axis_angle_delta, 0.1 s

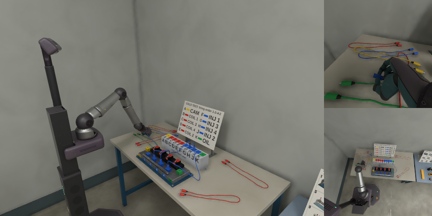R 655 205 25, 8 49 -87, 99 -14 0, 0, tips 18 36 106, 18 60 107, 7 44 65, -9 40 58, -21 39 53. Base. Camera -264 -1324 903, 56 76 -32, 79 -61 -4

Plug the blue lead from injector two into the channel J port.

position: 0.0 0.0 1.6; rotation: -0.18 0.96 0.23 0.1; gripper: 0.0; thumb: 0.0 0.7 -0.4; index: 0.1 -0.8 -0.4; middle: 0.0 0.1 -0.2; ring: 0.0 0.1 -0.2; little: 0.0 0.1 -0.1
